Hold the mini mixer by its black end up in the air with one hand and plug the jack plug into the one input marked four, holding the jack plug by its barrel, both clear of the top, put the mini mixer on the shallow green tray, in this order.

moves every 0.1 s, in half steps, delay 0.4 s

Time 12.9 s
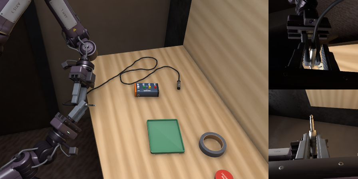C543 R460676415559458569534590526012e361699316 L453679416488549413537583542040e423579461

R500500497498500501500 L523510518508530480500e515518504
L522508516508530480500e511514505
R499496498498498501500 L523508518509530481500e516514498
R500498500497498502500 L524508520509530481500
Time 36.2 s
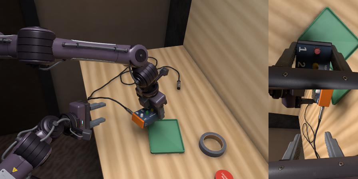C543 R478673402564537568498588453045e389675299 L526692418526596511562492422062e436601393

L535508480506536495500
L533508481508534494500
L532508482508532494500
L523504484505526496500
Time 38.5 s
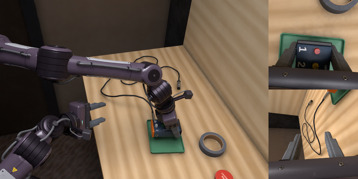C543 R478673402564537568498588453045e389675299 L546705408540592503507500400062e445620398

L496504498
hold
hold
L494498499500500500514
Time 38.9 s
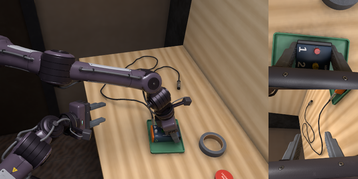C543 R478672402564537568498588453045e389675299 L546710407540592503507500400062e445622398

hold
hold
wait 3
L496494498
L494482499
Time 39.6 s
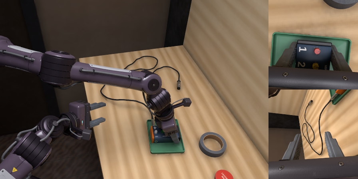C543 R478673402564537568498588453045e389675299 L546711407540592503507500400062e445623399

L490464500
L484438499
L479418498
L476412498
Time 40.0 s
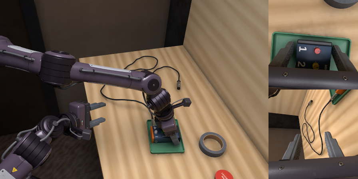C543 R478673402564537568498588453045e389675299 L546710407540592503507500400076e445622398

R496498498 L479416498
L483434497e488462501
L487456499
L493478500
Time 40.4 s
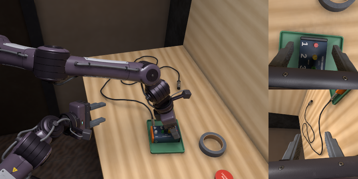C543 R478672402564537568498588453045e389675299 L543696407540592503507500400076e441612394

L496492501
hold
hold
hold
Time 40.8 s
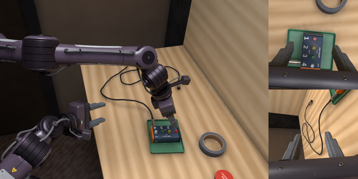C543 R478672401564537568498588453045e389675299 L540683407540592503507500400076e438605393

hold
hold
hold
hold
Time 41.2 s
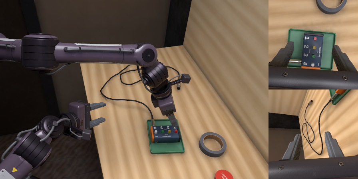C543 R478672402564537568498588453045e389675299 L540683407540592503507500400076e438605393

hold
hold
hold
hold
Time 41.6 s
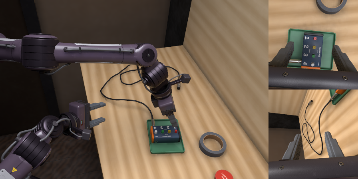C543 R478672401564537568498588453045e389675299 L540683407540592503507500400076e438605393

hold
